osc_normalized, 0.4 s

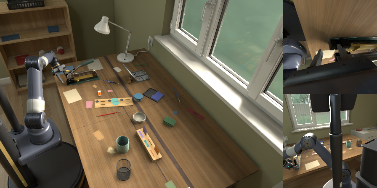R 397 322 794, 16 -59 -79, 97 25 0, 50. Base. Camera -30 -1145 1929, 49 57 -66, 79 -62 5

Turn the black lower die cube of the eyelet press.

[0.007, 0.017, -0.048, 0.000, 0.000, 0.000, 0.10, 0.000, 0.000, 0.000]
